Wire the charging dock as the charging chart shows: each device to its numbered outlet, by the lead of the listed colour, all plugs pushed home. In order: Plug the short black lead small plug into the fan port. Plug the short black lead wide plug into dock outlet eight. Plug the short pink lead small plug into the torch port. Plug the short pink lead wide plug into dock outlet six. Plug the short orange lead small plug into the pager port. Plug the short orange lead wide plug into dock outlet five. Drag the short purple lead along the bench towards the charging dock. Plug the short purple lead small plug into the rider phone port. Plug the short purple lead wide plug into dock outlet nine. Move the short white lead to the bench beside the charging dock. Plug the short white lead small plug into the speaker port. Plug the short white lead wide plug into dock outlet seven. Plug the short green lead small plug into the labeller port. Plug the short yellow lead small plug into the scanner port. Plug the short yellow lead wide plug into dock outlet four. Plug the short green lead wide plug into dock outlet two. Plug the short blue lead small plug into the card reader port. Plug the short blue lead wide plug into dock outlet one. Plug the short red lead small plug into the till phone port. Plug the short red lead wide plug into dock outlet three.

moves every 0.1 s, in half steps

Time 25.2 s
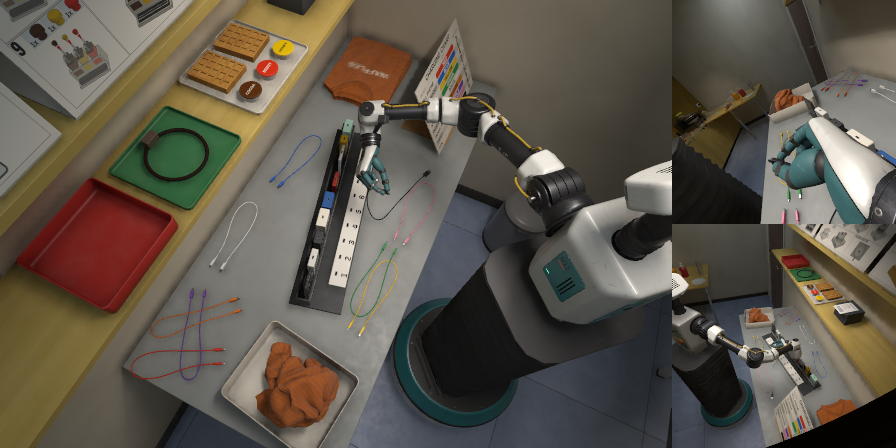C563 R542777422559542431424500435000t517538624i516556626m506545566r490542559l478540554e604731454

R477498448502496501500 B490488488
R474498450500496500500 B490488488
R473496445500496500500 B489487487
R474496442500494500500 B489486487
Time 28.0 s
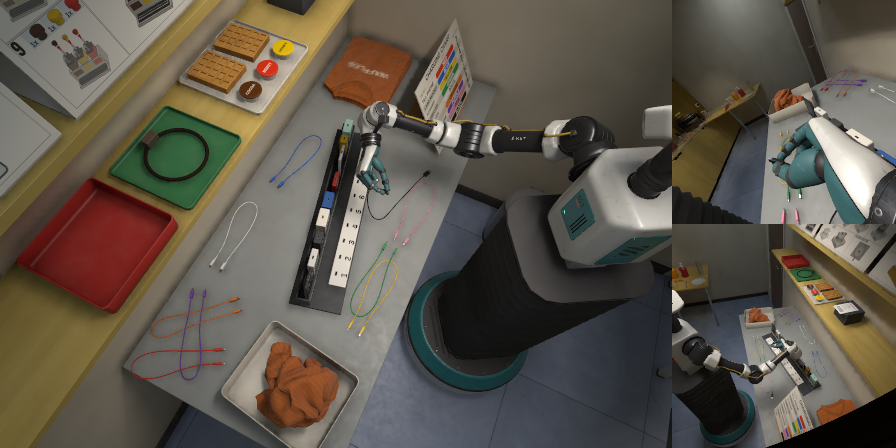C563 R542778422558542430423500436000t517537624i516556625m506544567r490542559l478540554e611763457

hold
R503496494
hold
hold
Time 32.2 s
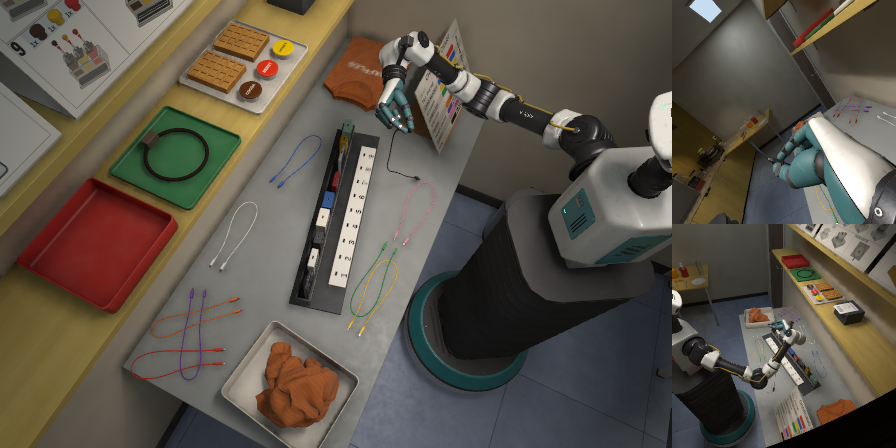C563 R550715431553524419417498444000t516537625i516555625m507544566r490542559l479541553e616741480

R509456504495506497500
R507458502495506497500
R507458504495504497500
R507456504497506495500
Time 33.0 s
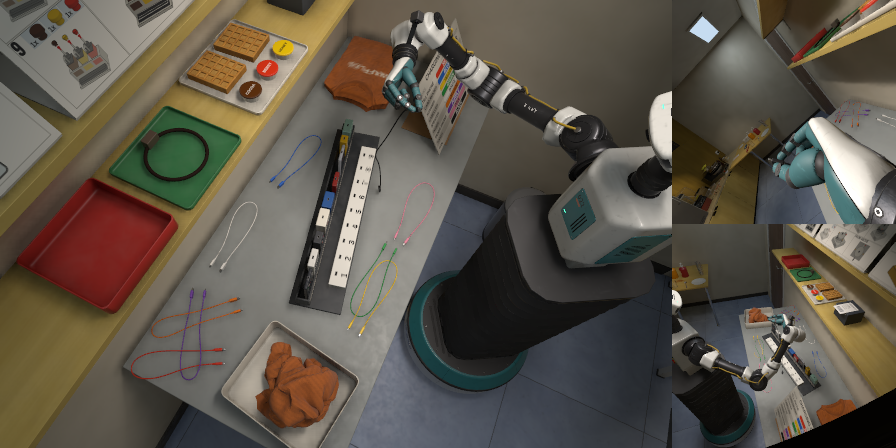C563 R552698433548516414413499451000t516537625i516555625m507544566r490542559l479541554e619734485

R509444504493508496500
R510440506492510494500
R510442506492508494500t501505498i500496498m500500501r500500501
R509460504495506495500
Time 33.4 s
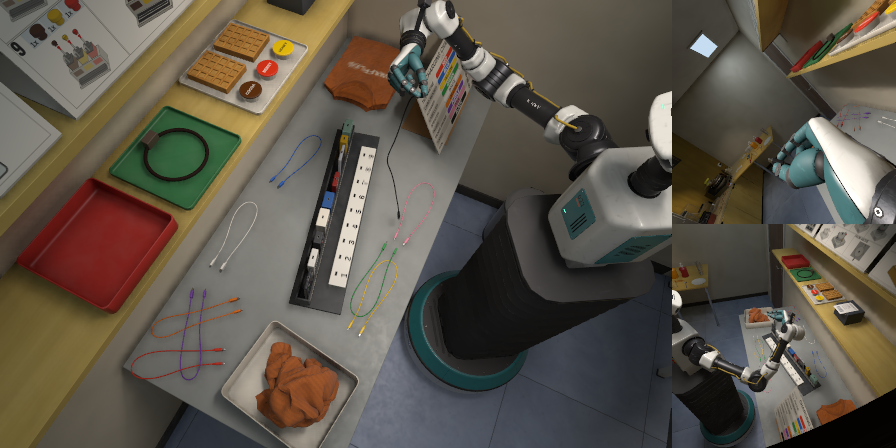C563 R554687435543510410410500457000t516537625i516555625m507544566r490542559l479541554e621730488

hold
R501496498
hold
hold
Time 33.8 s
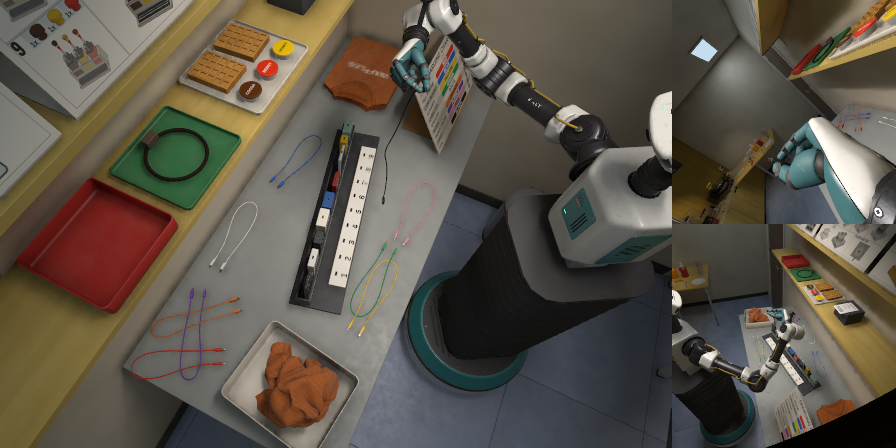C563 R554685435542509410409500458000t516537624i516556625m507544567r490542560l479541554e622729488

hold
hold
hold
hold
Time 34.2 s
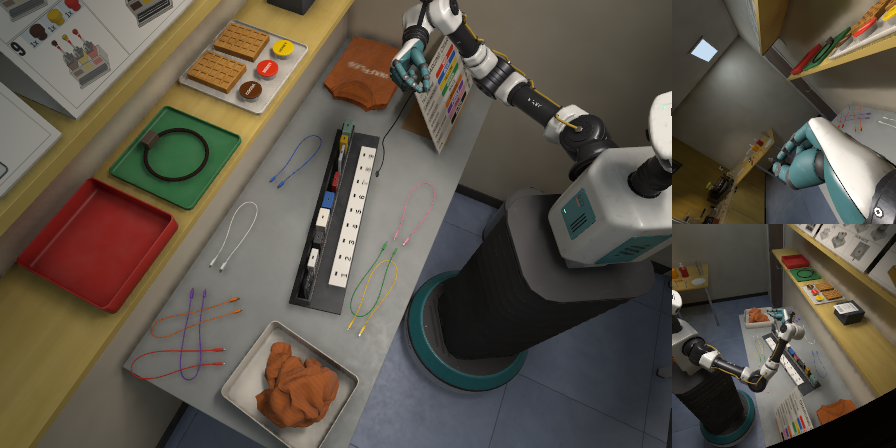C563 R554685435542509410409500458000t516537624i516556625m507544567r490542560l479541554e622729488

hold
hold
hold
hold
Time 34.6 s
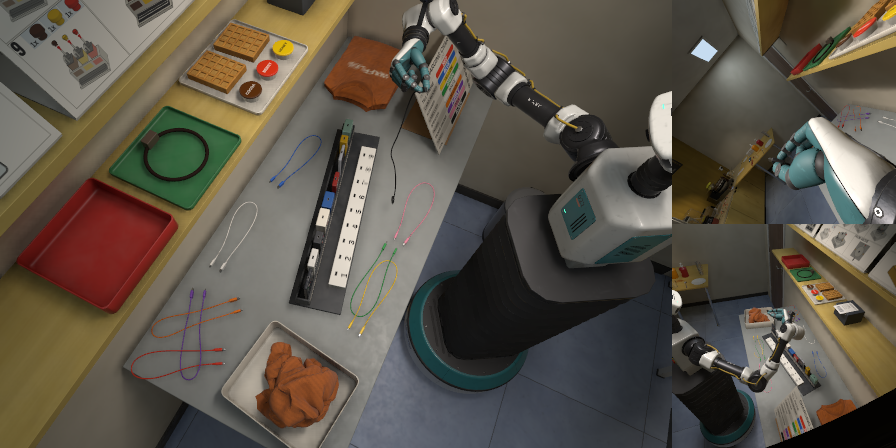C563 R554685435542509410409500458000t516537624i516556625m507544567r490542560l479541554e622729488

hold
hold
hold
hold
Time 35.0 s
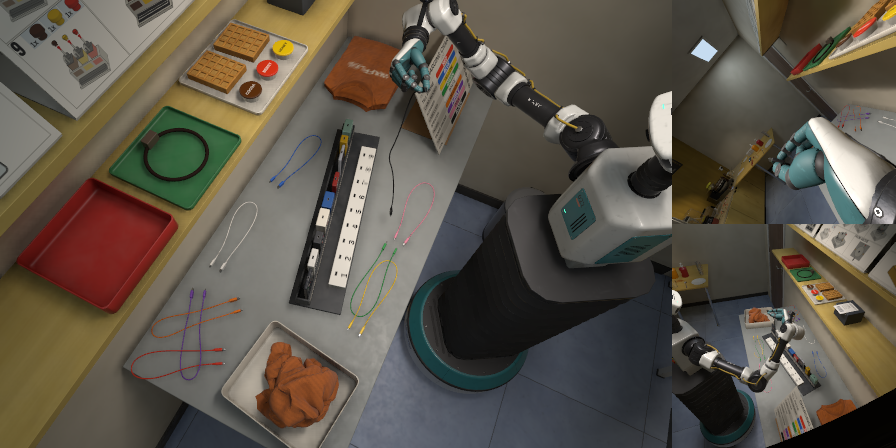C563 R554685435542509410409500458000t516537624i516556625m507544567r490542560l479541554e622729488

hold
hold
R506496490517500510500
R512496482534500518500
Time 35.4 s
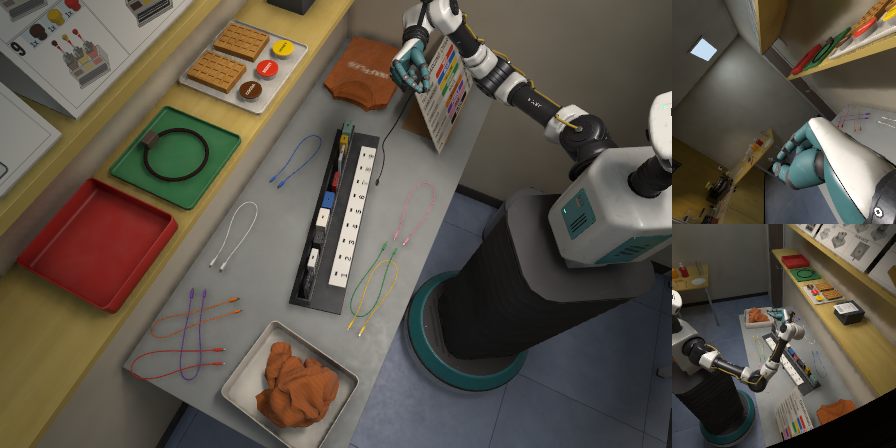C563 R554686435542512410409500458000t516537624i516556625m507544567r490542560l479541554e621729488

R516496475550500524500t501505499i501495499
R517498471557498526500
R517496473555500527500
R516496475550500524500t501507498i501494498m500500499r500500499
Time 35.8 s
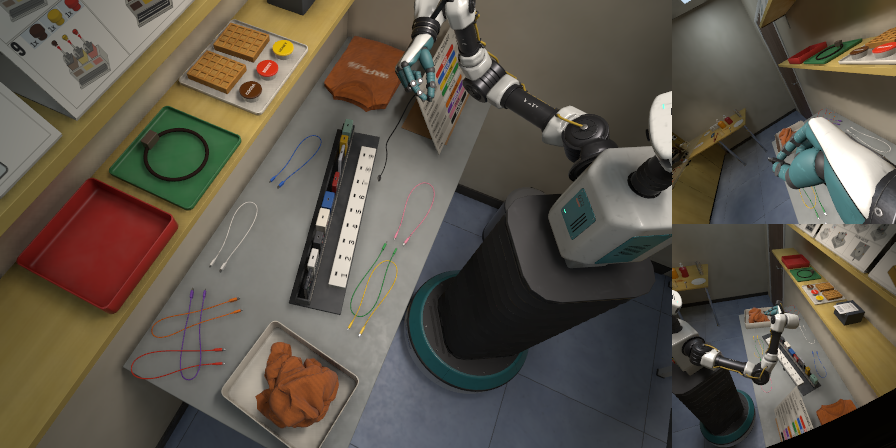C563 R557687430537549421410500457000t517538624i516556625m507544567r490542560l479541554e612727482

R515498479543500520500t501505498l500500499
R512498482535500515500t501506498m500500498
R507498488521500509500t500505498i500495498r500500499
R504496493t500505499i500496499
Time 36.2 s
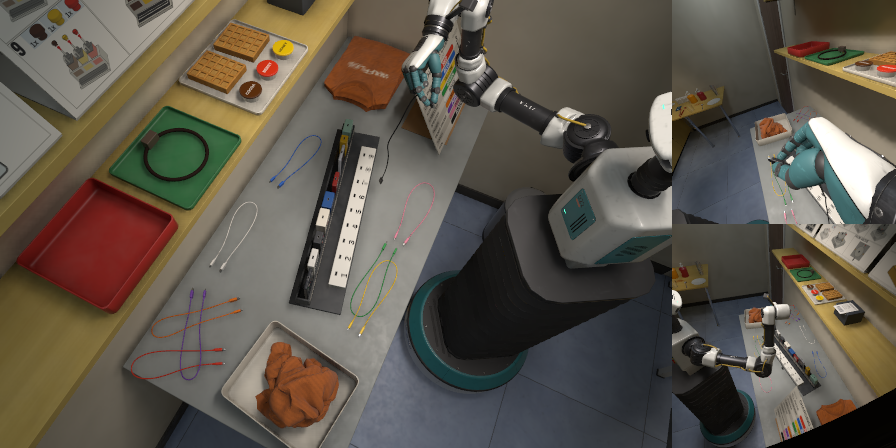C563 R558688428530570436409500458000t517537624i516555625m507544566r490542559l478541553e604725477

Rm500500501l500500501
Rr500500501
hold
hold
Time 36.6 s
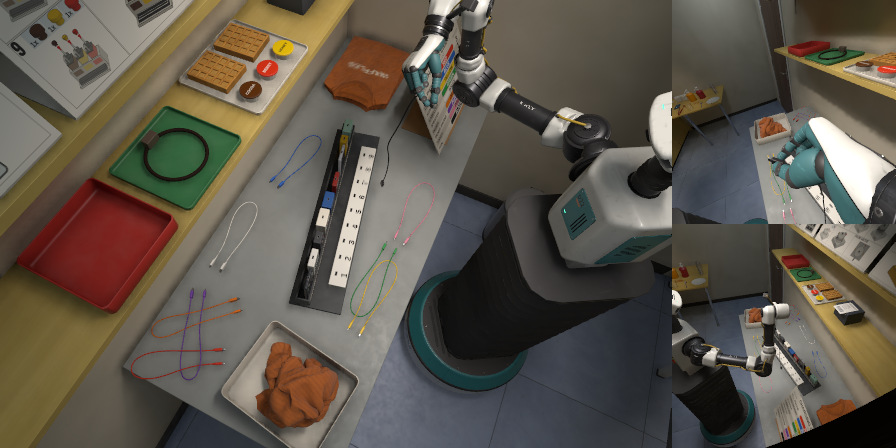C563 R558688428530571436409500458000t517538624i516556626m507544566r490542559l478541554e604725477

hold
R505496497
R505498497
hold
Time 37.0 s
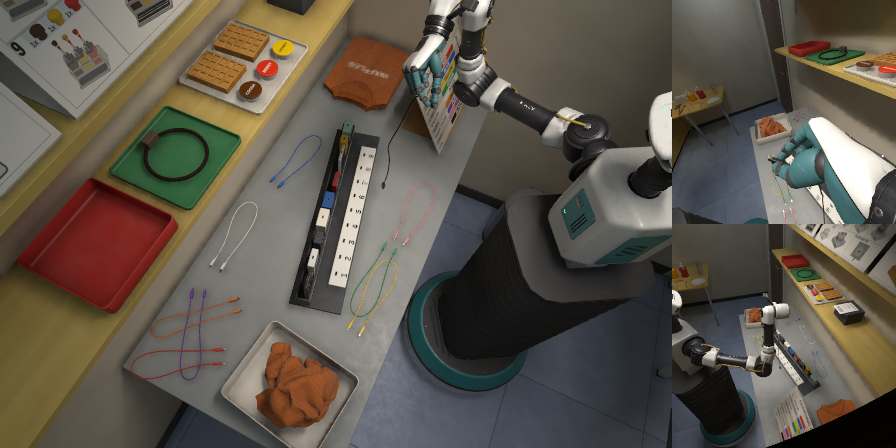C563 R559688428530571436409500457000t517538624i516556626m507544566r490542559l478541554e604725477

hold
hold
hold
hold
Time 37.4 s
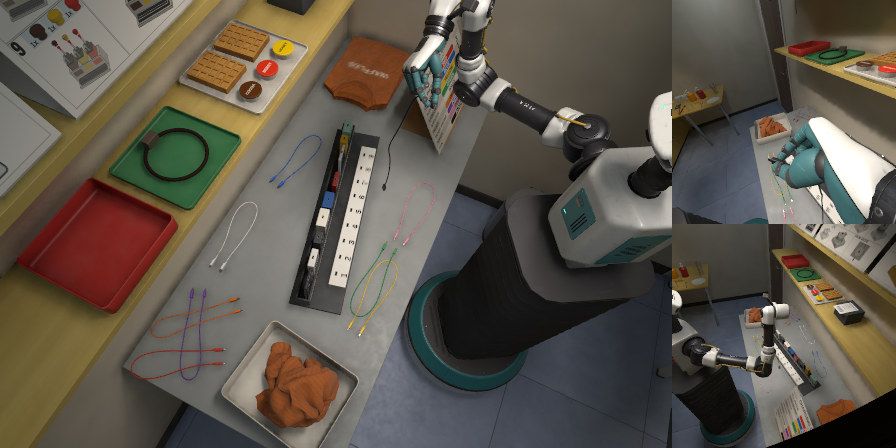C563 R559688428530571436409500457000t517538624i516556626m507544566r490542559l478541554e604725477

hold
hold
hold
hold
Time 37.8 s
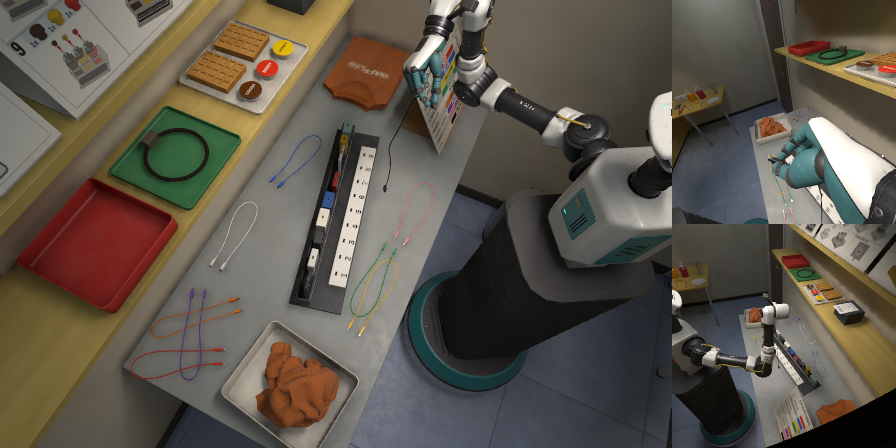C563 R559688428530571436409500457000t517538624i516556626m507544566r490542559l478541554e604725477

R503514497
R503532497500498500500
R501536498
R501526498500498500500
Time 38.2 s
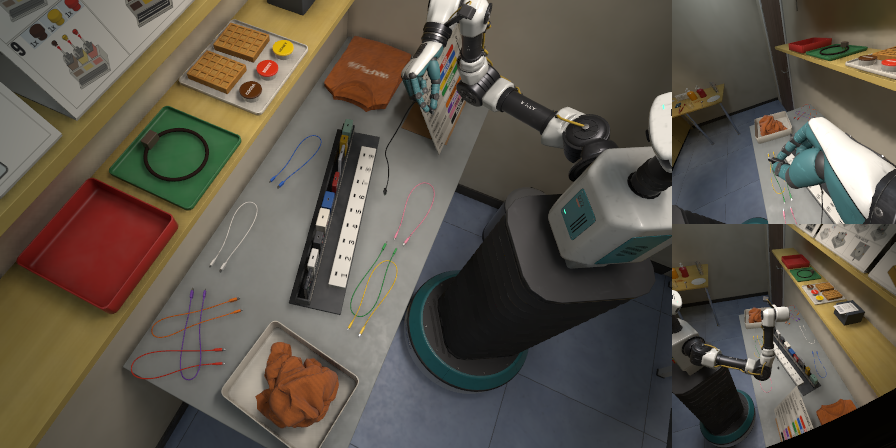C563 R559693428531571436410500457000t517538624i516556626m507544566r490542559l478541554e608727480

R501520496500498500500
R501518496
R501518498
R501518498499498498500
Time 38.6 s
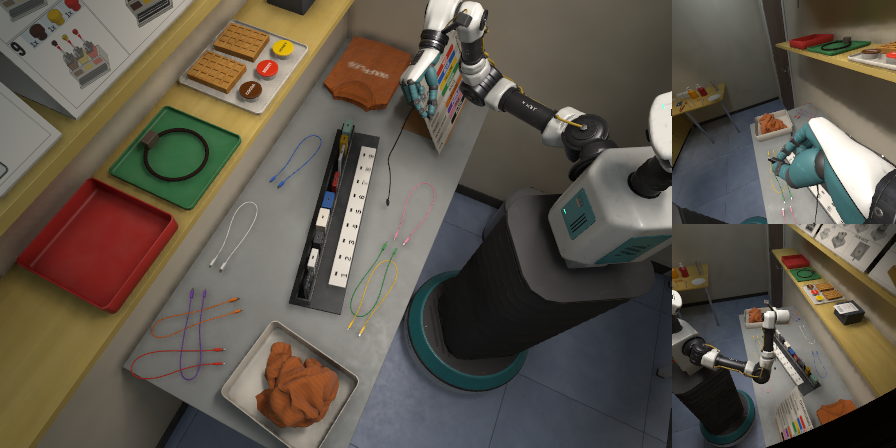C563 R559698428532570436410500456000t517538624i516556626m507544566r490542559l478541554e611729482

R501518498
R501518498
R502518499
R504518499502498499500
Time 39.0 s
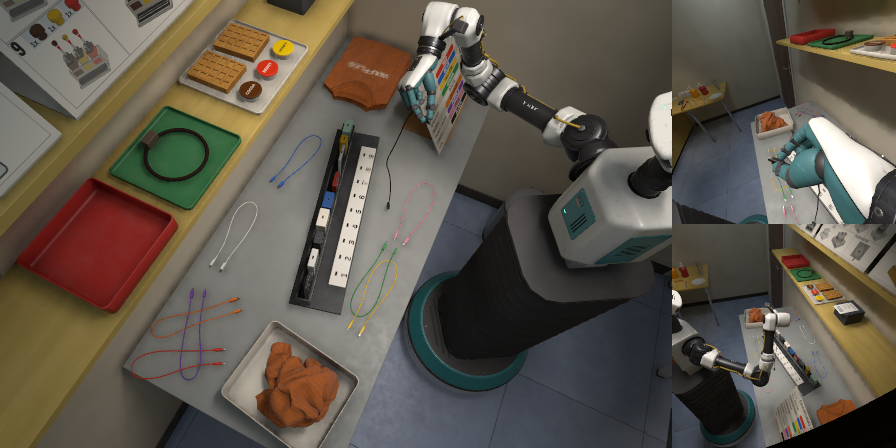C563 R559702428533570436411501455000t517538624i516556626m507544566r490542559l478541554e615730483

R504518501
R505518503501498498500
R505518505
R509520510501498498500
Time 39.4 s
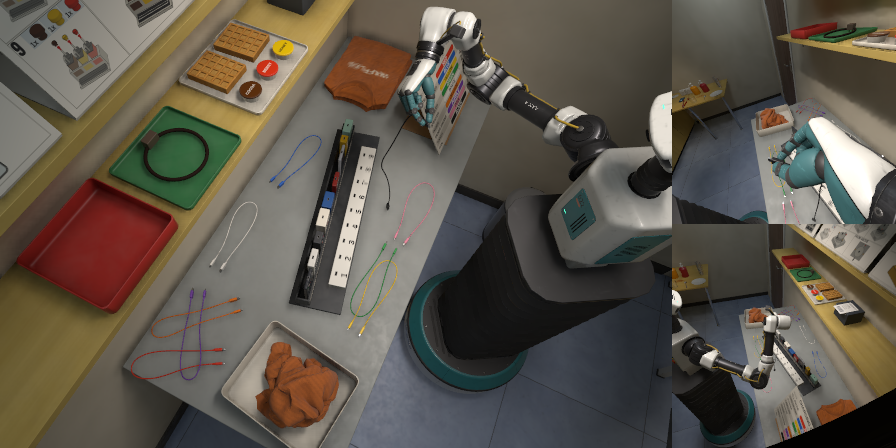C563 R559706429535570437411503454000t517538624i516556626m507544566r490542559l478541554e618731485

R519524524505496497500
R532528541507492494500
R544526563510490491500
R550520580511488489500
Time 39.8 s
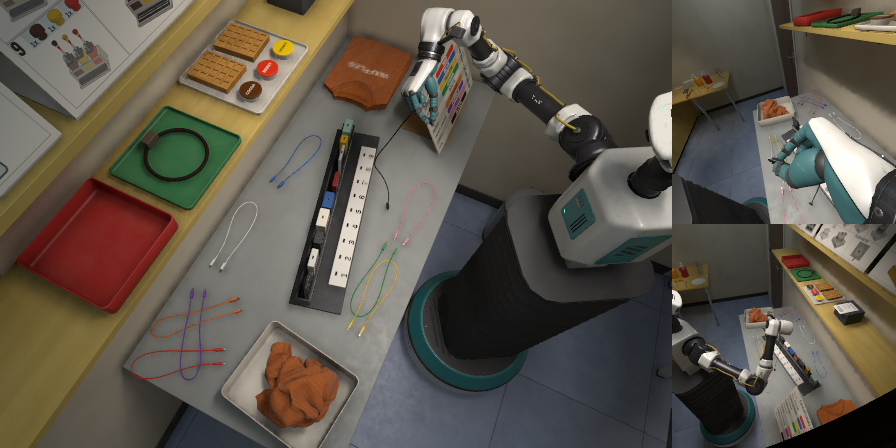C563 R565712437540571442414508450000t517538624i516556626m507544566r490542559l478541554e629725492

R551510588509488487500i501494498
R549504590505486488500t500506498i501493497r500500499
R542498594500486492500t500507498i501491497m500500499l501500499
R533496593497488495500t500509497m500500498r500501498l500501498
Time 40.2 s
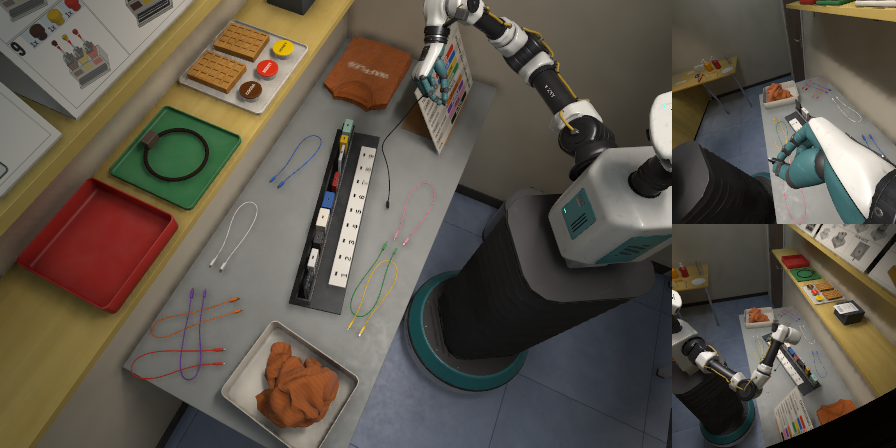C563 R575714456550569448419516443000t516538624i516555625m507544566r490542559l478541554e641713497

R514510583496494499500t501510497i502490497m500500497r500501498
R501528572t501511496i502489496l500501498
R498554563504494501500m500501498r500501498
R505574557510490497500t501507498i501493497
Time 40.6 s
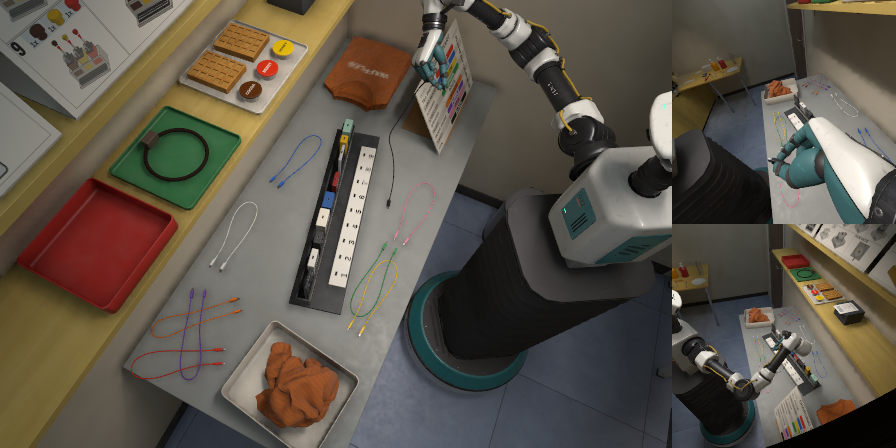C563 R577719472552568449421515440000t516538624i516555625m507545563r490543557l478542551e643711498

R505582557514492498500t501508498i501492497
R500580560517496502500t501510497i502491496
R495574568522500504500t501511496i502490496
R492570570525504508500
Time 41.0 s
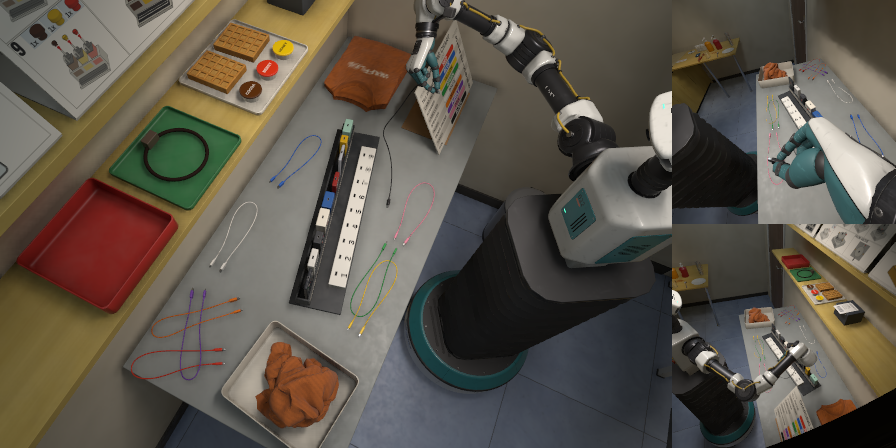C563 R577736485553573458423521439000t516538624i517555625m507545563r490543556l478542551e642715498

R481566569526510512500
R471564568528512513500i501489496
R459562563529516515500
R449560555531518516500
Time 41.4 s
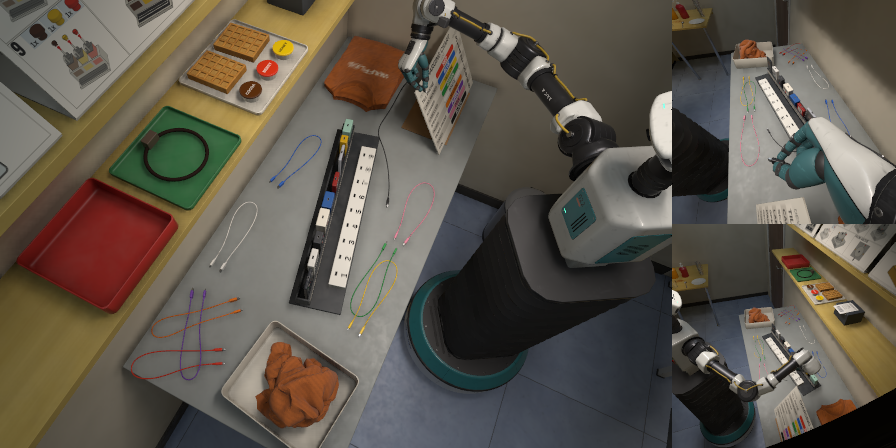C563 R571750500544584468417525450000t516538624i516555625m507545563r490543556l478542551e639720496

R439560550534520518500
R433556543535522515500
R424556535537526515500
R418556526539530512500
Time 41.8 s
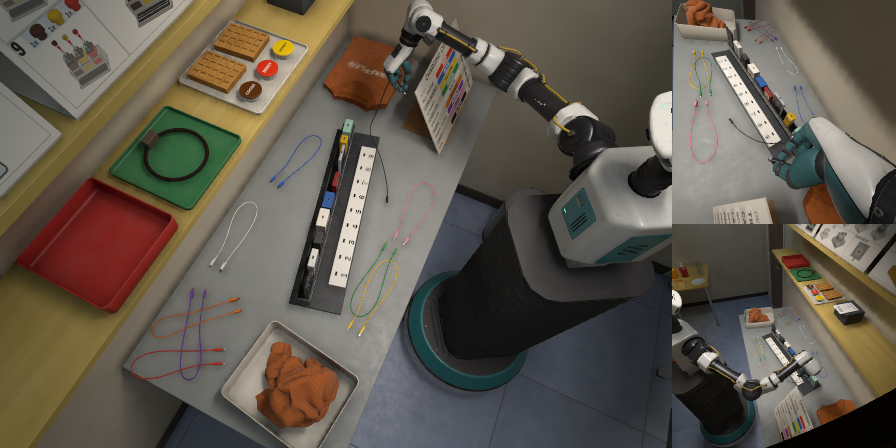C563 R558763510532593483408525469000t516538624i516555625m507545563r490543556l478542551e633731492

R413552515539530512500
R409550508541532514500
R407548500542532518500
R406550496545532519500
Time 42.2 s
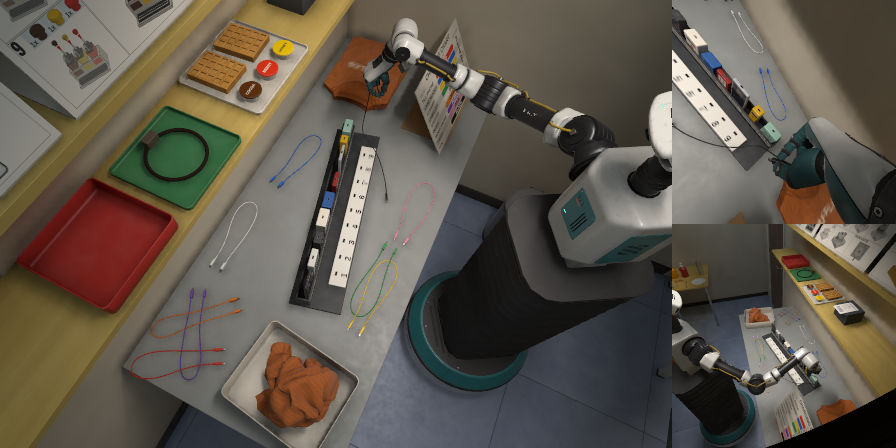C563 R540774514522597502403522496000t516538624i516555625m507545563r490543556l478542551e621744482

R409552493549530522500
R414556490556528522500
R428562486562522521500
R444566484564514514500
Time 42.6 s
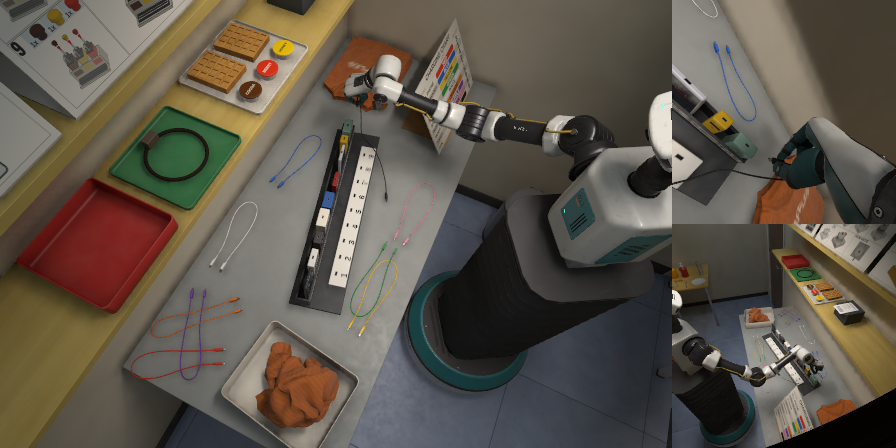C563 R523786515513594533402507519000t516538624i516555625m507545563r490543556l478542551e612757465

R465564478558504507500
R479556475548498502500
R491534482530496502500
hold
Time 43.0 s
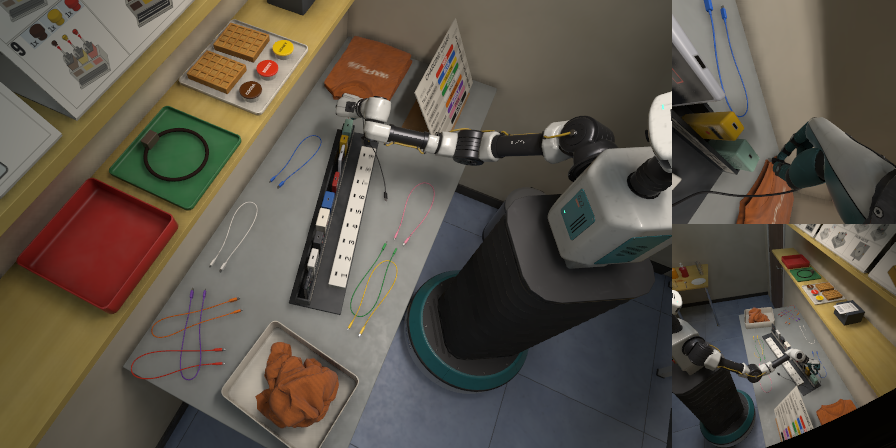C563 R518797512512579560402499521000t516538624i516555625m507545563r490543556l478542551e610766452

R501496498t501509498i501491497
Rt501505499i501495498
Rt500504499m500499502r500499501l501499501
Ri501496499m500499503r500499502l501499502
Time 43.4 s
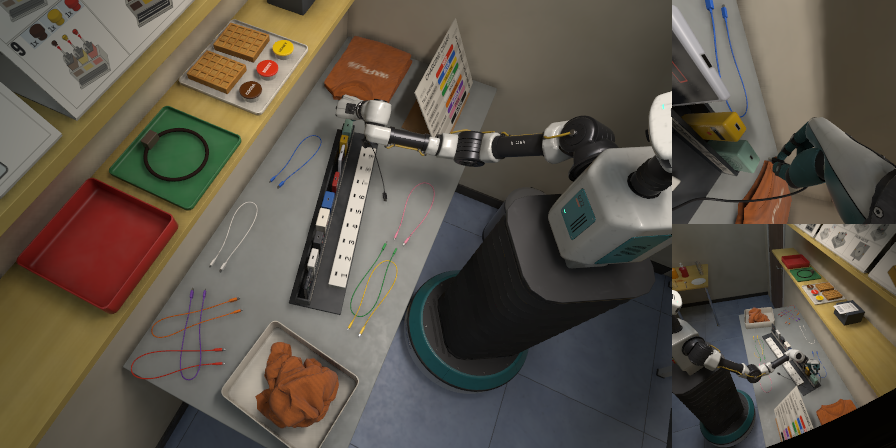C563 R518797512511578561402497520000t517537625i516555625m507545563r490543556l478542551e611767452

Rr500499503
Rm500500502
hold
hold
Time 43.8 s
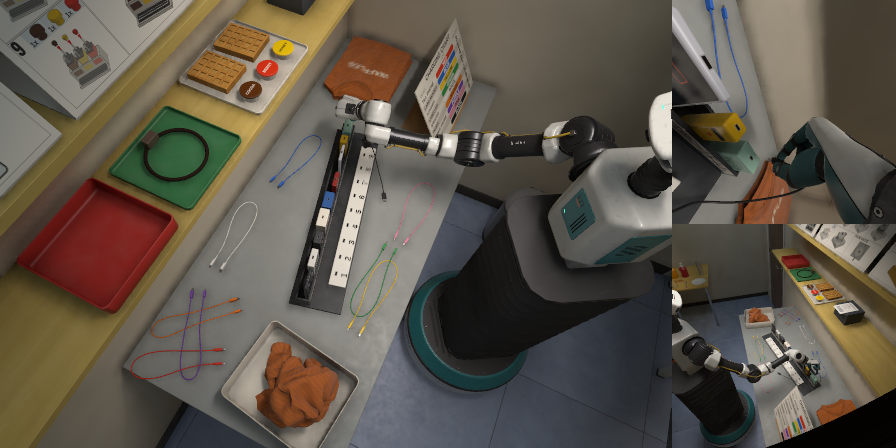C563 R517797512511578561402497520000t517538625i517556625m507544566r490542559l479541553e611767452

hold
R502494501
hold
hold
